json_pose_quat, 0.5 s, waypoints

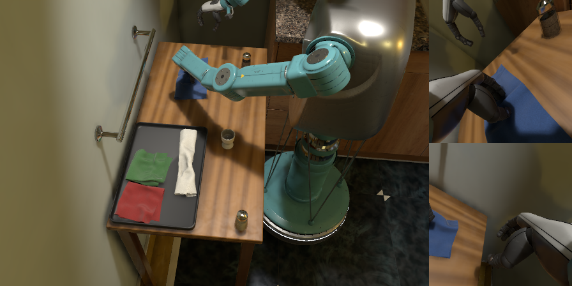R 566 -258 123, 14 -2 -99, 98 -12 14, 45, tips 15 16 124, 21 77 125, 4 77 125. L 555 -56 15, 1 -2 -100, -29 96 -2, 28, tips 15 -27 123, 21 -69 125, 4 -71 125. Base. Camera 83 983 1107, 20 -56 -81, -94 -34 0
{"right": {"position": [0.566, -0.258, 0.123], "rotation": [0.053, 0.747, 0.661, 0.048], "gripper": 0.045, "thumb": [0.015, 0.016, 0.124], "index": [0.021, 0.077, 0.125], "middle": [0.004, 0.077, 0.125]}, "left": {"position": [0.555, -0.056, 0.015], "rotation": [0.005, -0.145, 0.989, -0.009], "gripper": 0.028, "thumb": [0.015, -0.027, 0.123], "index": [0.021, -0.069, 0.125], "middle": [0.004, -0.071, 0.125]}, "base": [0.000, 0.000, 0.000]}

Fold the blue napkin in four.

{"right": {"position": [0.567, -0.258, 0.122], "thumb": [0.016, 0.016, 0.124], "index": [0.021, 0.076, 0.125], "middle": [0.004, 0.076, 0.125]}, "left": {"position": [0.554, -0.055, 0.011], "rotation": [0.004, -0.145, 0.989, -0.010], "gripper": 0.002, "thumb": [0.017, -0.045, 0.119], "index": [0.020, -0.057, 0.123], "middle": [0.004, -0.065, 0.124]}}
